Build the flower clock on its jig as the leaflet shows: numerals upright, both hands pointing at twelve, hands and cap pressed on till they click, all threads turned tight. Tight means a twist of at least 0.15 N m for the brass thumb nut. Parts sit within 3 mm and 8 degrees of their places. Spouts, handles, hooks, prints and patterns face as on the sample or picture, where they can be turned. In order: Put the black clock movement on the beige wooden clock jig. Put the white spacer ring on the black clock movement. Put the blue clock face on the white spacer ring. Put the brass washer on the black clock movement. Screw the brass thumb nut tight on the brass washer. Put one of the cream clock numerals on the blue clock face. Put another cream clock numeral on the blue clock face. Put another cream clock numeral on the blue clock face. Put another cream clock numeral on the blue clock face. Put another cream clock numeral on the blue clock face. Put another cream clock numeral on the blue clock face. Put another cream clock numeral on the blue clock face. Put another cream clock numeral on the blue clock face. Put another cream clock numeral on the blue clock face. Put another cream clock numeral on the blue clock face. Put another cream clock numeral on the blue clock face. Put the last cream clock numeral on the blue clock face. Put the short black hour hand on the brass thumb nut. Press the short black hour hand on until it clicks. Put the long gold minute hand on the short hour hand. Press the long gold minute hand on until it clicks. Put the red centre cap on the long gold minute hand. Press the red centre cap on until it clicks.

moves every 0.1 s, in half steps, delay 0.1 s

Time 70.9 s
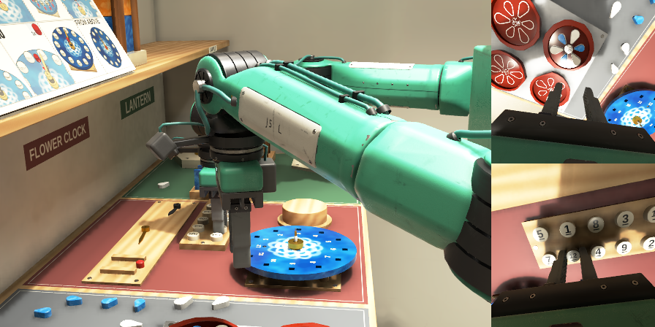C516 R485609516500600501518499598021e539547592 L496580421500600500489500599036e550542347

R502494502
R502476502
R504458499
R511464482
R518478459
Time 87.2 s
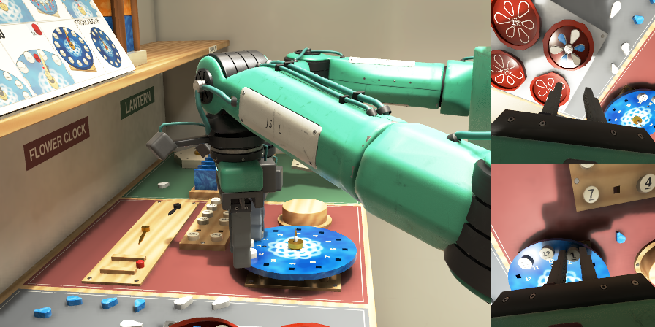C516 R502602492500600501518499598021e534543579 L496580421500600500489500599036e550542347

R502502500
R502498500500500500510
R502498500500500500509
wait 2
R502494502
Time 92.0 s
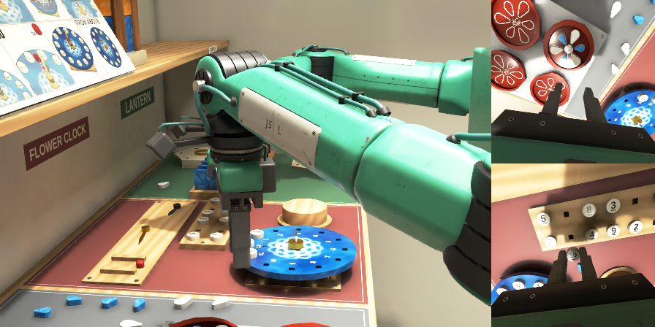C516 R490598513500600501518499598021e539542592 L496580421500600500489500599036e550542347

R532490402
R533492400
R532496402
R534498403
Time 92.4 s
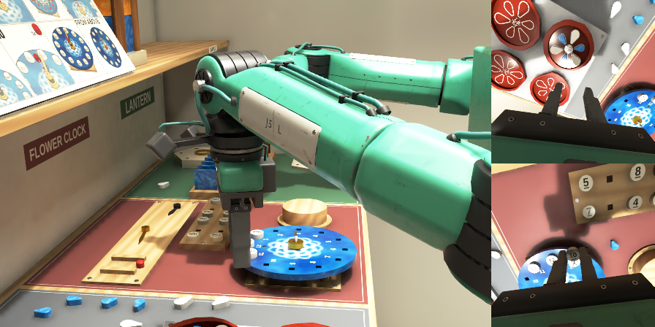C516 R496597491500600501518499598021e534540576 L496580421500600500489500599036e550542347

R532498404
R531500408
R525504429
R517508452
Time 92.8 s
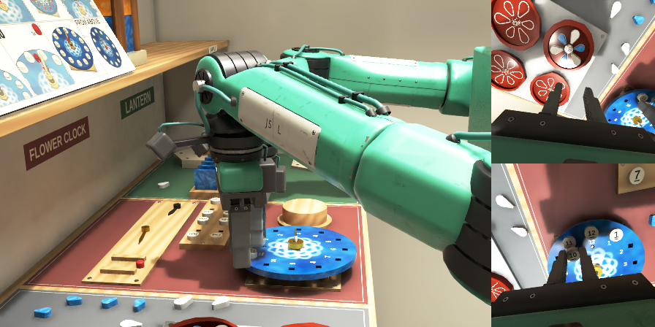C516 R503597470500600501518499598021e531540558 L496580421500600500489500599036e550542347

R508508477
R505508495
hold
R502500502
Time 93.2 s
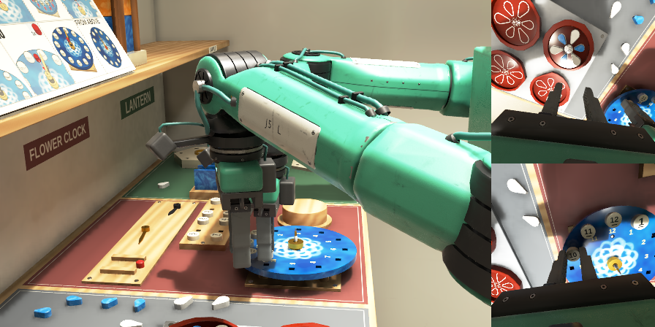C516 R505599464500600501518499598021e530541553 L496580421500600500489500599036e550542347

hold
hold
hold
R504502503
R504506503
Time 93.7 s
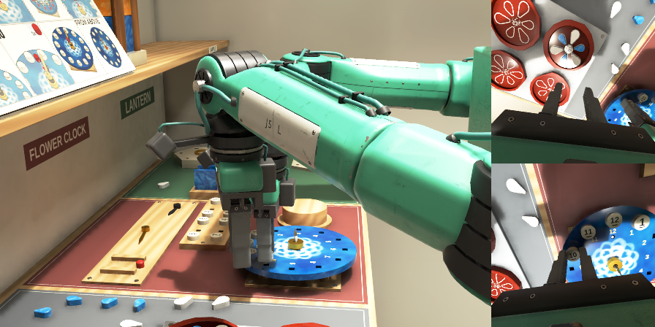C516 R505599464500600501518499598021e530541553 L496580421500600500489500599036e550542347

R502508502
R502508500
R502508500
R504508503
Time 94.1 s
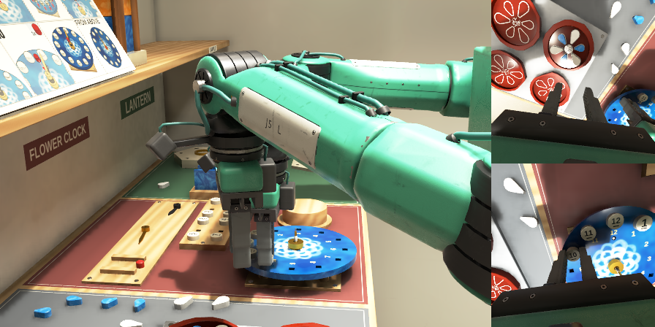C516 R505601464500600501518499598021e530542553 L496580421500600500489500599036e550542347

R502510502
R502512502
hold
hold
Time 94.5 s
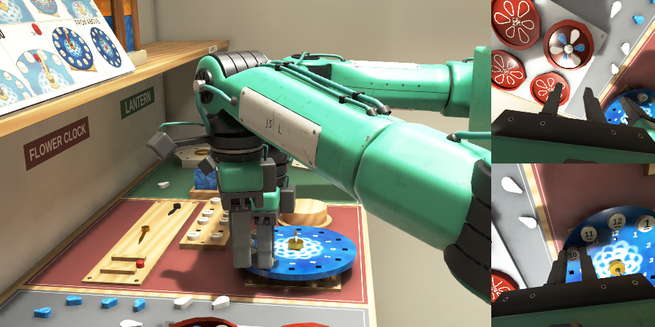C516 R505602464500600501518499598021e530543553 L496580421500600500489500599036e550542347

R502502502
R502498502500500500510
R502498502500500500509
hold
R504496501
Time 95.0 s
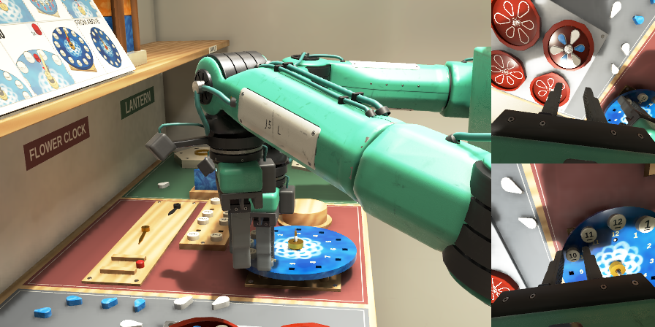C516 R505602464500600501518499598030e530543553 L496580421500600500489500599036e550542347

R504494501
R501484506
R499474518
R493480550
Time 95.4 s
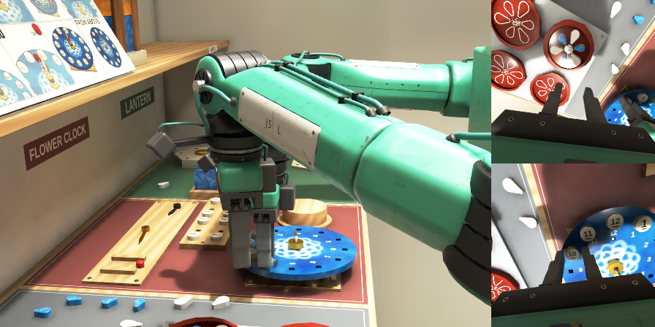C516 R505600464500600501518499598030e530542553 L496580421500600500489500599036e550542347

R489490583
R483498603
R483498603
R483498605
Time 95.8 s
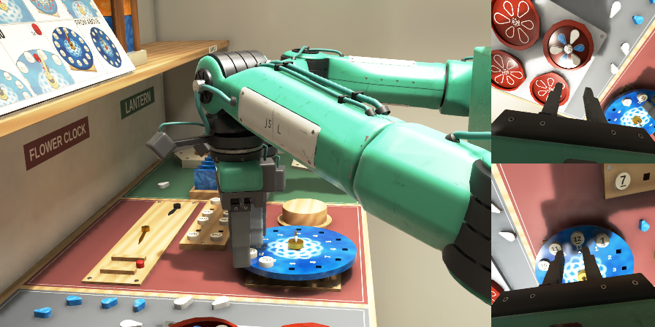C516 R502598482500600500518500598030e532541567 L496580422500600500489500599036e550542347

R483500603
R484504601
R483508603e529500576
R483510603
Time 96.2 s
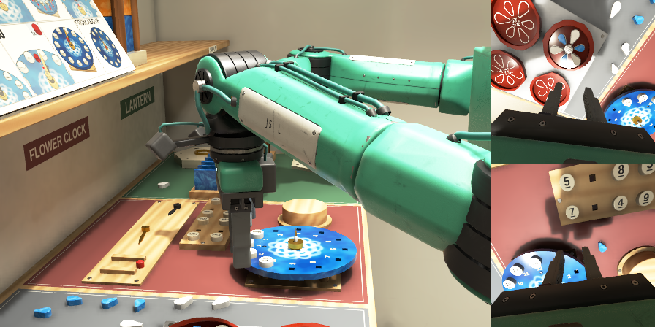C516 R498599504500600500518500598030e537542586 L496580421500600500489500599036e550542347

R483510603
R483512603
R483512603
R484512601
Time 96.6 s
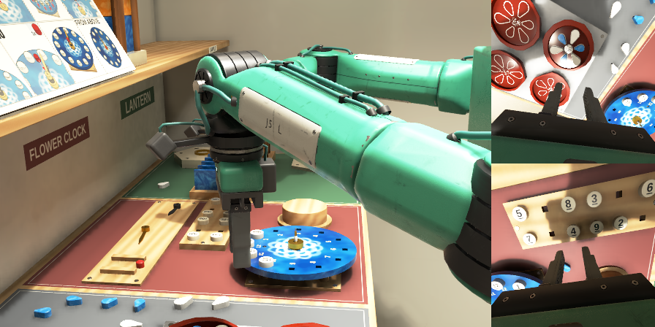C516 R494601523500600500518500598030e544543602 L496580421500600500489500599036e550542347

R485510595
R488508575
R493506552
R497506526
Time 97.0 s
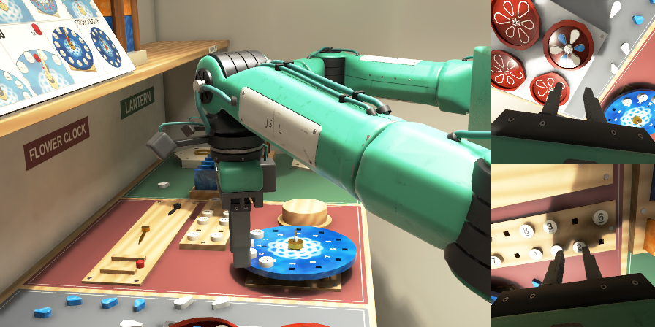C516 R491604544500600500518499598030e552545613 L496580421500600500489500599036e550542347

R501506508
R502504500
hold
hold
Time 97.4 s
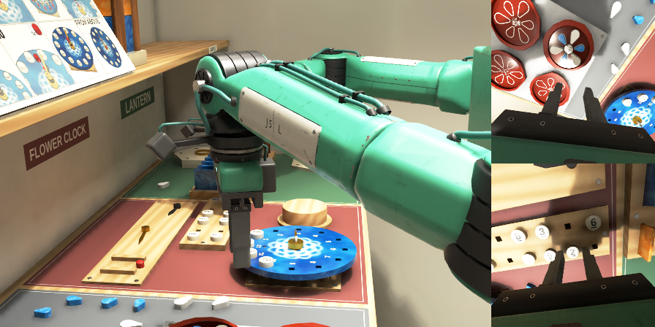C516 R490606546500600501518499598030e553546615 L496580421500600500489500599036e550542347

hold
R502510500
R502520500
hold
R502502500
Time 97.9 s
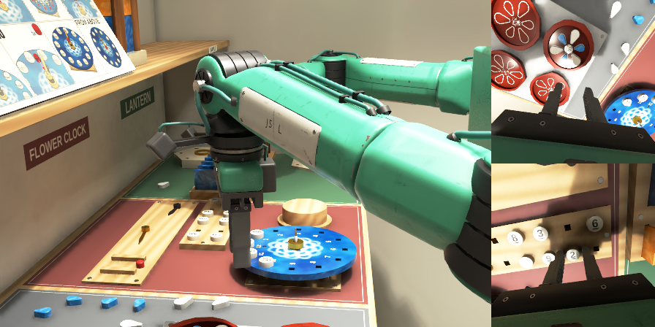C516 R491608546500600501518499598030e553547614 L496580421500600500489500599036e550542347

hold
R504498501500500500470
hold
hold
hold
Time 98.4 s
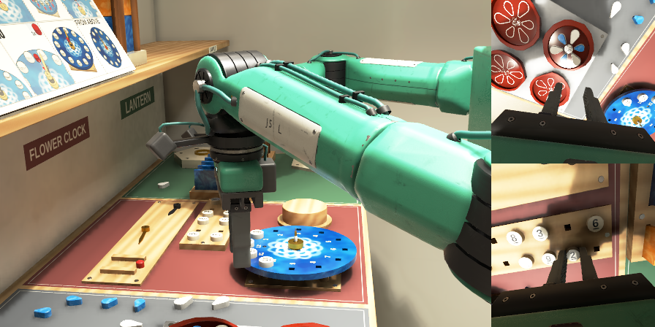C516 R491608546500600501518499598021e553547614 L496580421500600500489500599036e550542347

R502488502
R502466502
R505460493
R513474476
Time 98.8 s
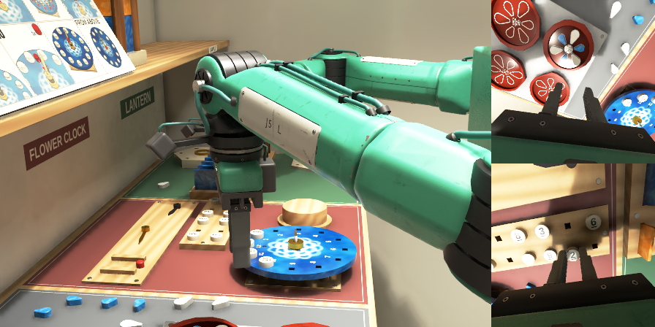C516 R491604546500600501518499598021e553546615 L496580421500600500489500599036e550542347

R523490453e484492479
R531492432e477490469
R538490415e471488458
R541488410e470494456
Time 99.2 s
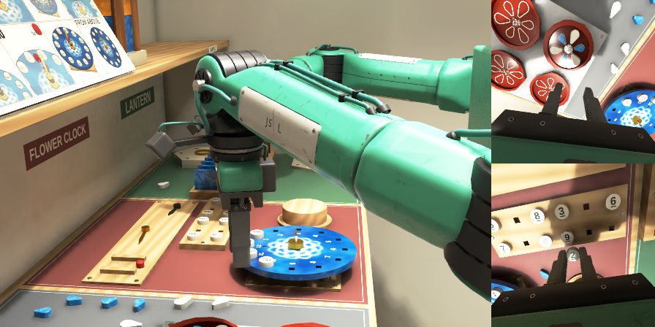C516 R495602534500600501518499598021e550543611 L496580421500600500489500599036e550542347

R543488408e465496445
R543488408e467496445
R541490410e468498441
R541490412e470492440
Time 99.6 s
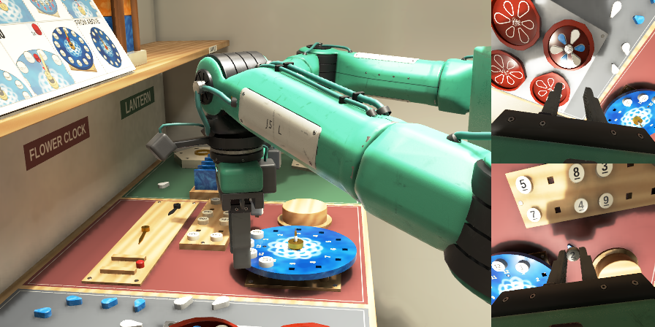C516 R504599514500600501518499598021e543541600 L496580421500600500489500599036e550542347

R536492425
R526494446
R516496468
R508504489
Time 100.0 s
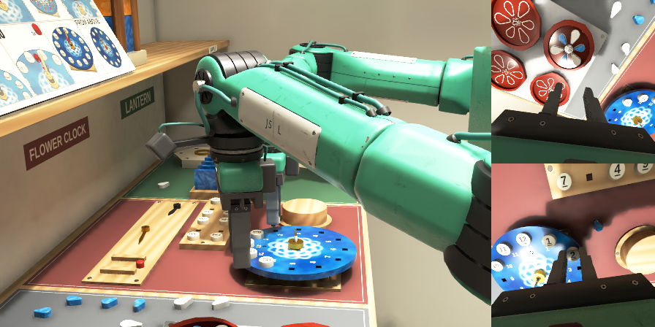C516 R510598500500600501518499598021e538539588 L496580421500600500489500599036e550542347

hold
R502502502
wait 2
R502500500
R502504500
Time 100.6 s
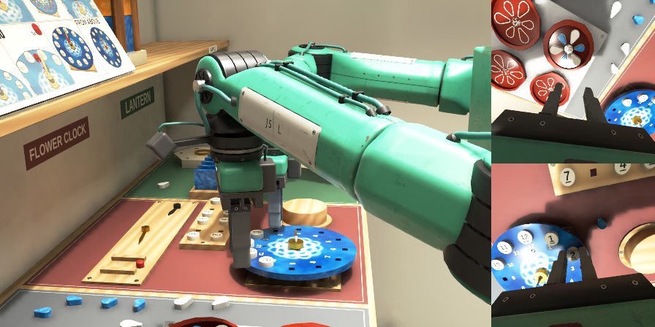C516 R510599498500600501518499598021e537540587 L496580421500600500489500599036e550542347

R502508500
R502508502
R502508502
R502510500
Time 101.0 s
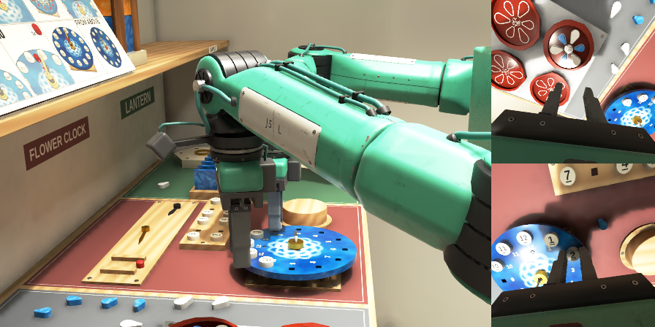C516 R510600498500600501518499598021e537541587 L496580421500600500489500599036e550542347

R502510500
R502512500
R502512500
hold
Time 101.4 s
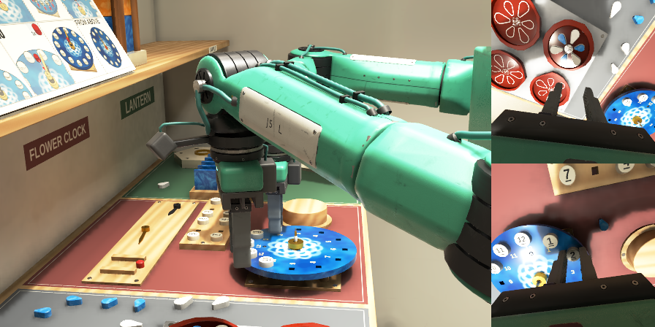C516 R510602498500600501518499598021e537542587 L496580421500600500489500599036e550542347

hold
R502504500
R502500500500500500510
R502498500500500500509
hold
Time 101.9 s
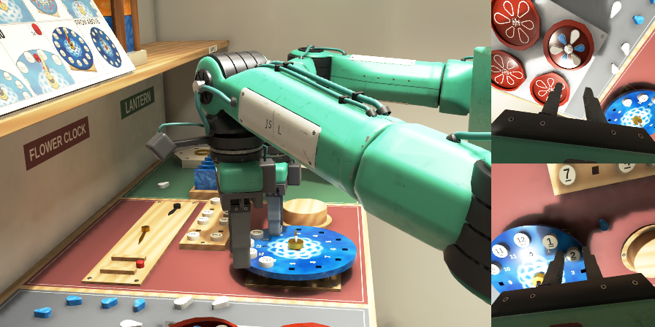C516 R510602498500600501518499598031e537542586 L496580421500600500489500599036e550542347

hold
R501496504
R496484509
R490474521
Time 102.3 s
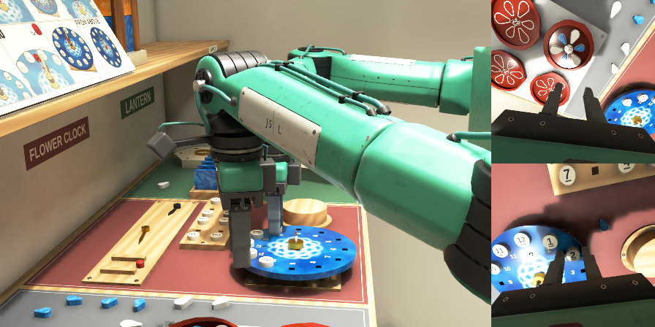C516 R510601499500600501518499598030e537542587 L496580421500600500489500599036e550542347

R474484552
R457500581
R445512598
R443516599
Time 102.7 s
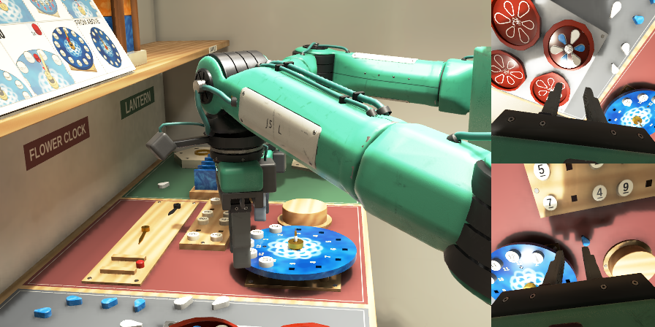C516 R503599511500600501518499598030e540541594 L496580421500600500489500599036e550542347

R446518596
R447518592500500502500
R460514572
R474510550
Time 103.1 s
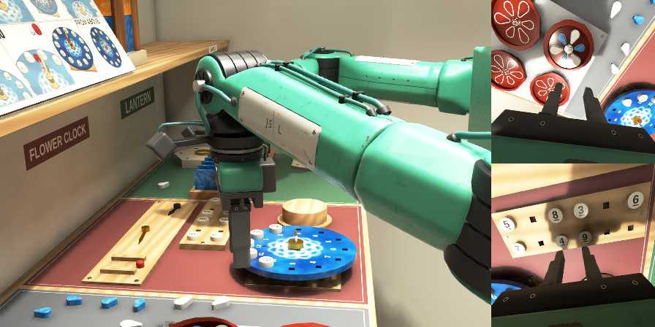C516 R491604531500600501518499598030e546544605 L496580421500600500489500599036e550542347

R487506526
R496506509
hold
hold
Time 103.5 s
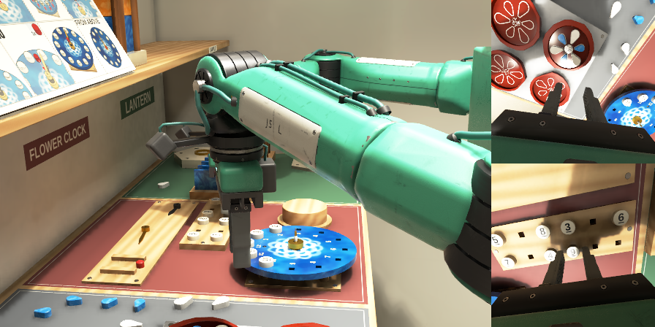C516 R489606536500600501518499598030e548546608 L496580421500600500489500599036e550542347

R502498500
hold
R502500500
R502510500
R504518501e500504500
R504514501
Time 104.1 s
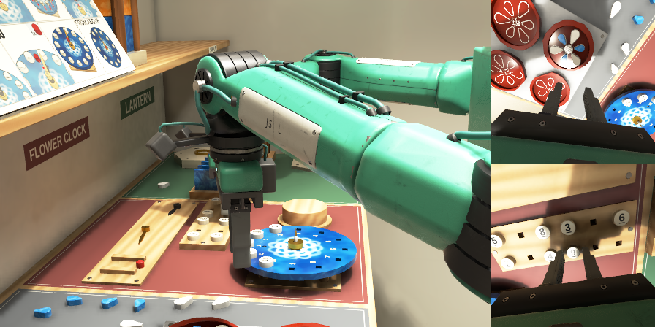C516 R489606536500600501518499598030e547546607 L496580421500600500489500599036e550542347

hold
hold
R502498502500500500470
hold
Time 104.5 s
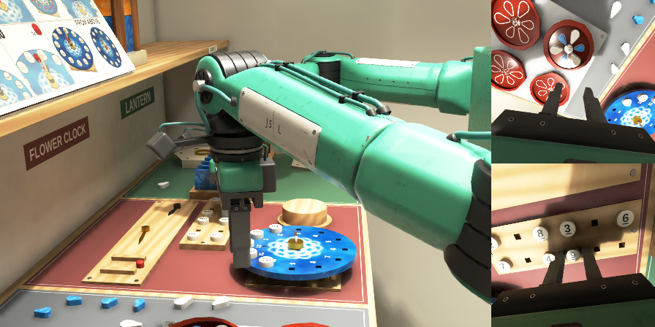C516 R489608536500600501518499598030e547546608 L496580421500600500489500599036e550542347

hold
hold
R502486500
R502466500
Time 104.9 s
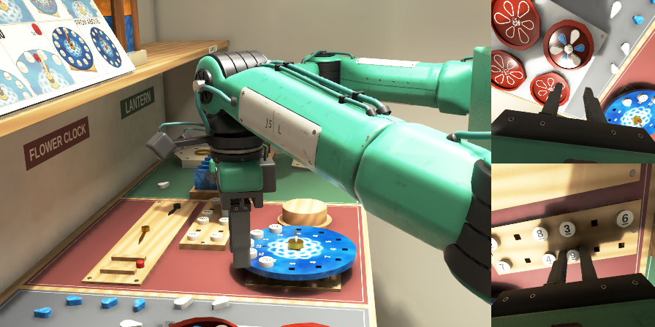C516 R489608536500600501518499598021e547546607 L496580421500600500489500599036e550542347

R506460491
R511474474
R520484447
R529484420
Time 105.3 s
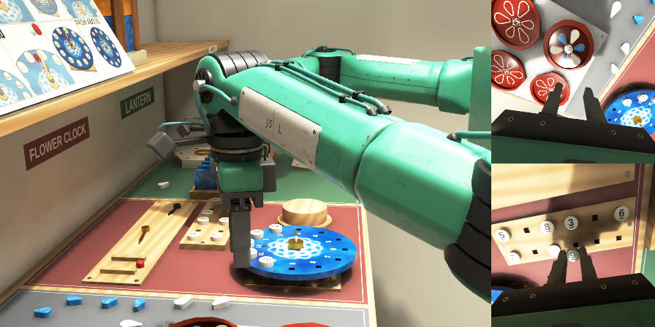C516 R490602533500600501518499598021e547543606 L496580421500600500489500599036e550542347

R536482405
R539480399
R537482399
R537484399
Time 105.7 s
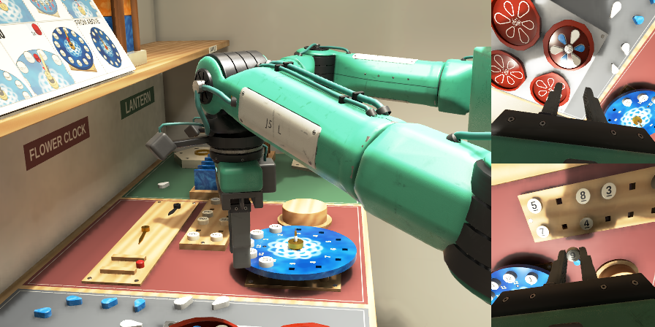C516 R496599514500600501518499598021e540541595 L496580421500600500489500599036e550542347

R537488399
R539492397e474488418
R539498397
R537498399
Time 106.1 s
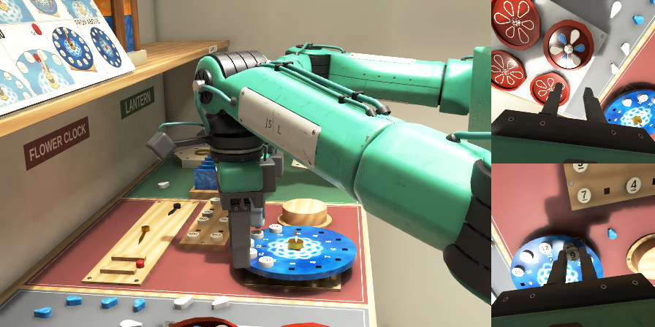C516 R504597491500600501518499598021e534539578 L496580421500600500489500599036e550542347

R537500399
R537498399
R532502412
R526506438
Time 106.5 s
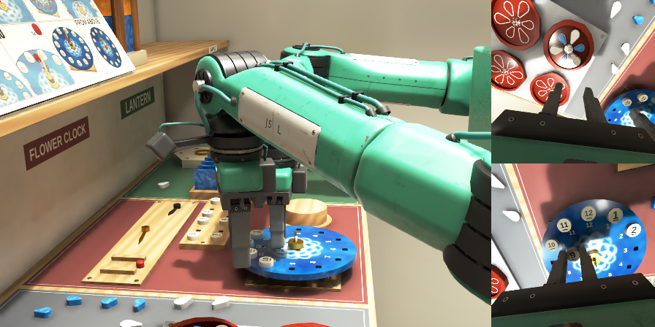C516 R511597469500600501518499598021e531538559 L496580421500600500489500599036e550542347

R517508464
R506508487
R502506500
R502502502
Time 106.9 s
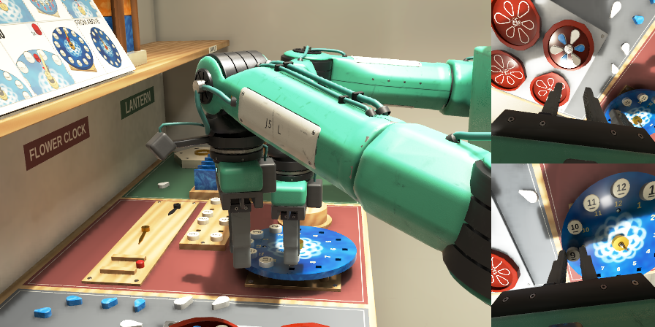C516 R514599459500600501518499598021e530539550 L496580421500600500489500599036e550542347

hold
hold
R502500500
R502504500
R502506502
